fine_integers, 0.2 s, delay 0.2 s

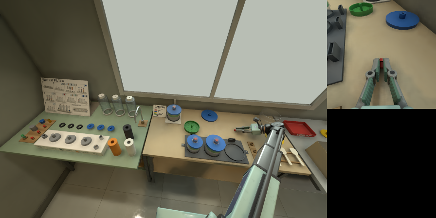R 722 -305 22, 23 85 -47, 97 -26 0, 7. Base. Camera 38 181 801, 73 9 -67, 13 -99 0
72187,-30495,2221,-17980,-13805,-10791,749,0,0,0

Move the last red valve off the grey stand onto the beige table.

72189,-30497,2243,-17982,-13806,-10790,2964,1,-17,0
